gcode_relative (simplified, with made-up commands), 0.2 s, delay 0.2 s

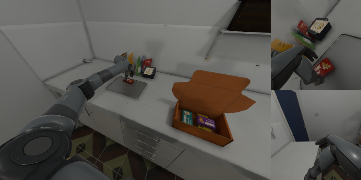R 267 -472 350, 74 -13 -66, -10 -99 9, 96, tips 17 -13 122, 29 106 123, 6 107 125, -18 107 121. L 772 394 57, 2 12 -99, -99 16 0, 62, tips 17 -7 124, 27 -86 124, 6 -87 125, -13 -40 67. Base. Head 24 40. Camera 128 35 510, 70 32 -64, 41 -91 0

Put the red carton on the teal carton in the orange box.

T2 G91 G1 X-0.9 Y-0.1 Z-9.9 A0.0 B0.0 C0.0 S62.1
